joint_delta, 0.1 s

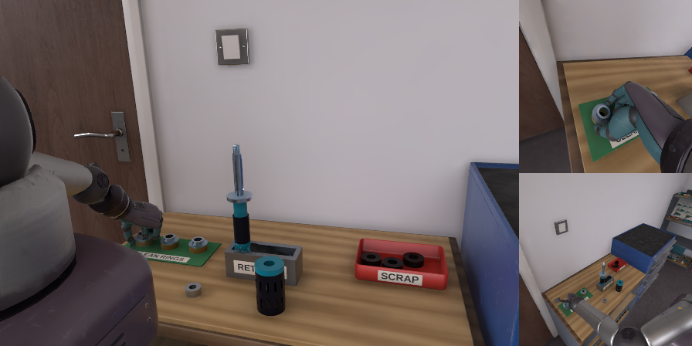R joints -66 96 -62 70 67 20 58, 657 291 31, 25 29 -93, 76 -65 0, 23, tips 15 19 124, 15 71 125, 7 44 67, -10 41 60, -21 40 54. Torso joints 786. Base. Camera -117 -279 466, 90 31 -30, 31 -95 -5

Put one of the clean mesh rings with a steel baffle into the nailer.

R497471505524498499477485t500506499i501494499m500500500r500500500l500500500 B500500500
